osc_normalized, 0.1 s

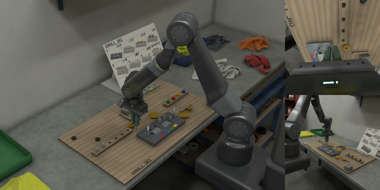R 507 129 92, 0 0 -100, 100 1 0, 10. Base. Camera -458 1136 1163, 56 -62 -55, -74 -68 0

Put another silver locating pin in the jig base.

[-0.046, -0.129, -0.001, 0.000, 0.000, 0.000, 1.00, 0.000, 0.000, 0.000]
